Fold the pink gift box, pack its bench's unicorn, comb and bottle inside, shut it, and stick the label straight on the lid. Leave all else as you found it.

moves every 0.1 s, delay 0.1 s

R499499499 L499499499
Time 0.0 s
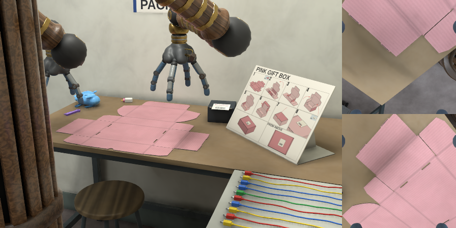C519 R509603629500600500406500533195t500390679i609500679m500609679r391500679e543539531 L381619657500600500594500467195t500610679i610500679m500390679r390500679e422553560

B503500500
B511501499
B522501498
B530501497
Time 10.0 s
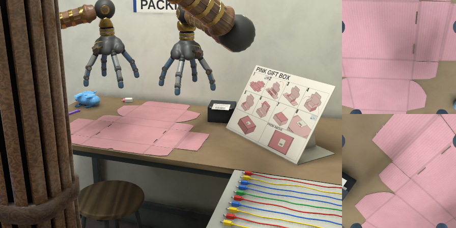C519 R516603648500600500406500534195t500390679i609500679m500609679r391500679e550539549 L437600660503600502411504455195t500610679i610500679m500390679r390500679e337546629

L491504495498502502500e498495503
L495502497
L498501499500500501500
L499500499
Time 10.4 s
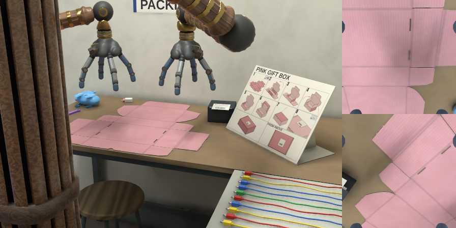C519 R516603648500600500406500534195t500390679i609500679m500609679r391500679e550539549 L434602659500600500410500457195t500610679i610500679m500390679r390500679e334545630

hold
hold
hold
R499503499e499504503 L499503499e502504501
R499511499e499511503 L499510499e502511501
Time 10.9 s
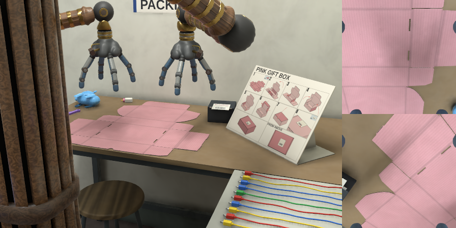C519 R516603648500600500406500534195t500390679i609500679m500609679r391500679e550539549 L434602659500600500410500457195t500610679i610500679m500390679r390500679e334545630

R499518499e499518503 L499518499e502517501
R500523500e498521503 L500523500e502521500
R500524499e498522503 L500525500e502522500
R499523499e498521503 L499523499e502521500
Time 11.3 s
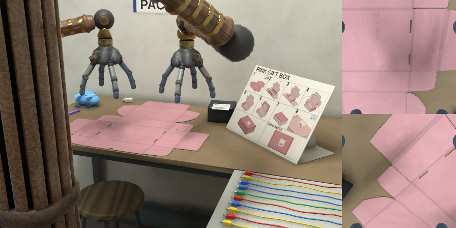C519 R516612648500600500406500534195t500390679i609500679m500609679r391500679e549546549 L434611659500600500410500457195t500610679i610500679m500390679r390500679e334552630

R499520499e499520503 L499520499e501520501
R499519499e499520503 L499520499e502520501
R499518498e499520503 L499519499e502520501
R499519499e499520503 L499518499e502520501
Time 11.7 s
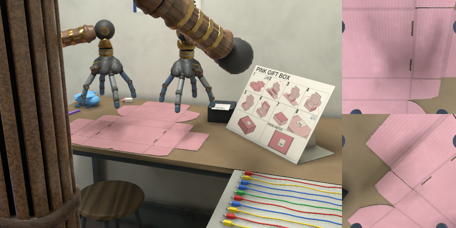C519 R516621648500600500406500534195t500390679i609500679m500609679r391500679e549556549 L434621659500600500410500457195t500610679i610500679m500390679r390500679e334561630

R499520499e499520503 L499520499e502520501
R499520499e499520503 L499520499e502520501
R500515499e500518503 L499516499e502518502
R500508499e501513504 L499509499e502513503
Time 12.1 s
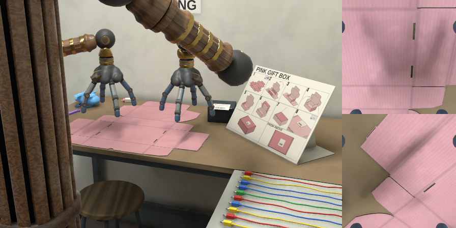C519 R516630648500600500406500534195t500390679i609500679m500609679r391500679e549565549 L434630659500600500410500457195t500610679i610500679m500390679r390500679e334570630

hold
L500499499
hold
hold
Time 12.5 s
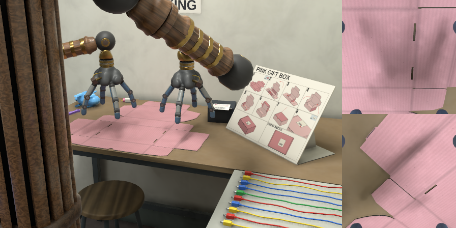C519 R516631648500600500406500534195t500390679i609500679m500609679r391500679e550568549 L434631659500600500410500457195t500610679i610500679m500390679r390500679e334574630

hold
R500498501501501502500t500505500i495500500m500495500r505500500 L502499498t500495500i495500500m500505500r505500500
R502497503502501505500t500510500i490500500m500490500r510500500 L505499497t500489500i489500500m500511500r511500500
R503496503503501506500t500511500i489500500m500489500r511500500 L506499496t500489500i488500500m500512500r512500500
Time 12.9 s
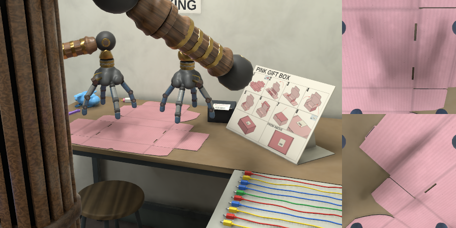C519 R516631648498600501406498535193t500394679i606500679m500606679r394500679e550568549 L434631659500600500410500457194t500607679i607500679m500393679r393500679e335574630

R503496503503501506500t500509500i489500500m500489500r511500500 L506499496t500491500i489500500m500511500r511500500
R503495503503502505500t500506500i489500500m500489500r511500500 L506499497t500494500i489500500m500511500r511500500
R502495503503502505500t500505500i489500500m500489500r511500500 L506499497t500495500i489500500m500511500r511500500
R502496503503501506500t500506500i489500500m500489500r511500500 L506499497t500495500i489500500m500511500r511500500
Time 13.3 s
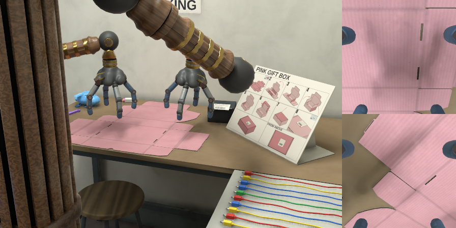C519 R518629650489599505408488537166t500405679i592500679m500592679r408500679e550570546 L438631658500600500410500457166t500594679i591500679m500409679r409500679e337574631

R502496503503501506500t500507500i489500500m500489500r511500500 L506499496t500493500i489500500m500511500r511500500
R502495503503501506500t500508500i489500500m500489500r511500500 L505499497t500492500i489500500m500511500r511500500
R503496503502502505500t500508500i489500500m500489500r511500500 L505499497t500491500i489500500m500511500r511500500
R503496503502502505500t500509500i489500500m500489500r511500500 L506499497t500491500i488500500m500512500r512500500
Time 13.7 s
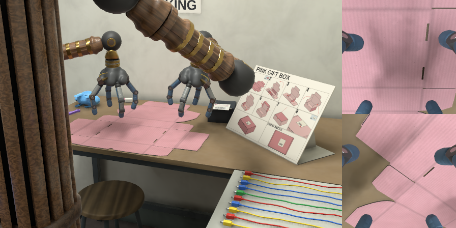C519 R518628652480598509410478537144t500414679i578500679m500578679r422500679e550571544 L440631656500600500410500457144t500586679i578500679m500422679r422500679e340574631

R502496504503501506500t500509500i489500500m500489500r511500500 L506500496t500491500i488500500m500512500r512500500
R501496504503501506500t500509500i488500500m500488500r512500500 L505501496t500491500i488500500m500512500r512500500
R502496503503502505500t500509500i488500500m500488500r512500500 L505502497t500491500i488500500m500512500r512500500
R502496503503502505500t500509500i488500500m500488500r512500500 L505503498t500491500i489500500m500511500r511500500
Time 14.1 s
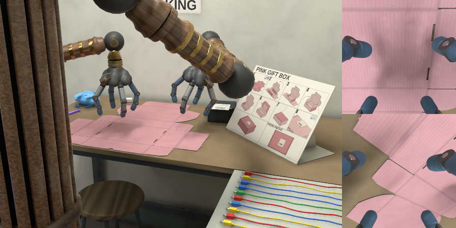C519 R519626654472595513413469538119t500426679i565500679m500565679r435500679e550573542 L443631655500600500410500457119t500574679i564500679m500436679r436500679e342574632

R502496504503501506500t500511500i494500500m500494500r506500500 L504503497t500489500i495500500m500505500r505500500
R502497504503501506500t500512500i495500500m500495500r505500500 L503504497t500488500i496500500m500504500r504500500
R501498503503501505500t500512500 L503506498t500488500
R502498504503502505500t500505499i490500498m500490498r510500498 L502506499t500496499i490500498m500510498r510500498
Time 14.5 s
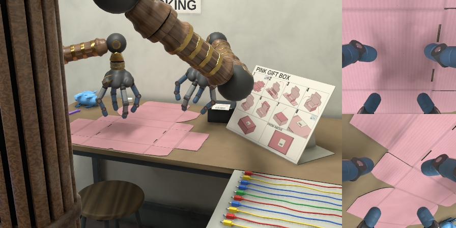C519 R520625656464592517417460539097t500439679i556500679m500556679r444500679e549574541 L446633655500600500410500457097t500561679i556500679m500444679r444500679e344574631

R502498505503502506500t500502500i499500500m500499500r501500500 L501506499t500498500i499500500m500501500r501500500
R501499505502501506500t500502500i501500500m500501500r499500500 L500506498t500498500i501500500m500499500
R501501505502501505500 L499506498
R500503506503502505500 L499507499
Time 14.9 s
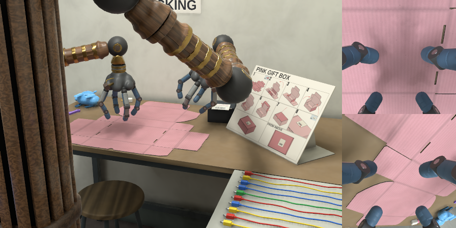C519 R521625659457588521421452539089t500444679i553500679m500553679r447500679e548576540 L446636654500600500410500457090t500556679i554500679m500446679r446500679e345576631

R499505506503502504500 L499507500
R498506505502501503500 L499506499e501499501
R498507505 L499506499
R497508505e499497507 L499506500
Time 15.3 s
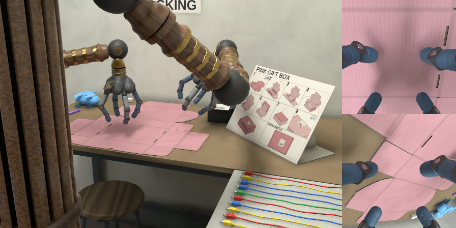C519 R521628662452584525425446539089t500445679i554500679m500554679r446500679e546578540 L447639654500600500410500457090t500555679i554500679m500446679r446500679e345576630

R497509504500500500500 L499506499
R498508503 L499506499
R497508503 L499507500
R497508503 L499507500
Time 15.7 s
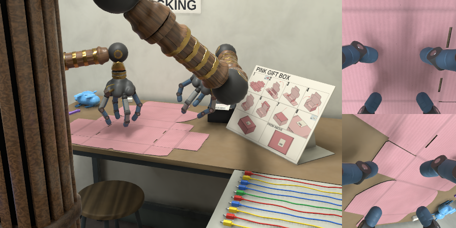C519 R520632664452584525425446539089t500445679i554500679m500554679r446500679e545578542 L447642654500600500410500457090t500555679i554500679m500446679r446500679e345577629

R497508503 L499506499
R497508503 L499506499
R497508503 L499508499
L499513499
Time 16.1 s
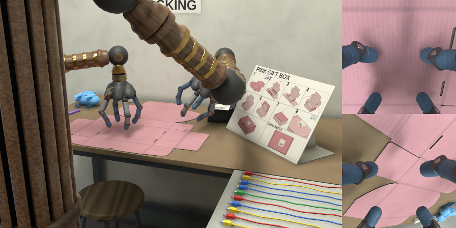C519 R519636666452584525425446539089t500445679i554500679m500554679r446500679e544578544 L447646654500600500410500457090t500555679i554500679m500446679r446500679e346578629

L499517499
R499499499 L499517499
L499514499
L499508499
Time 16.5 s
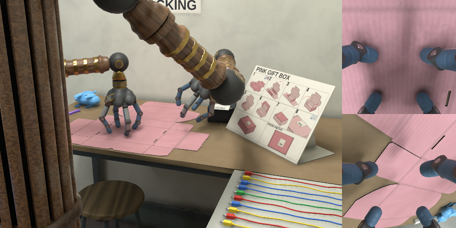C519 R519637666452584525425446539089t500445679i554500679m500554679r446500679e543579544 L447652654500600500410500457089t500555679i555500679m500446679r446500679e346580627

hold
L499508500
hold
hold
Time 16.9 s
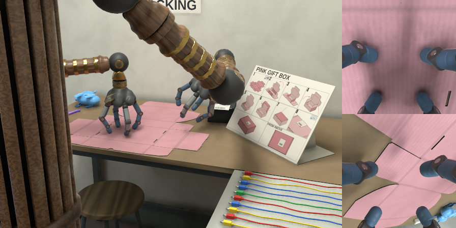C519 R519637666452584525425446539089t500445679i554500679m500554679r446500679e543579544 L447652654500600500410500457089t500555679i555500678m500446678r446500678e346580626

Li500499501r499499501
R498498500 Lm499499501
hold
Lm499498501
Lr498499501
R499499500
hold
R497506501
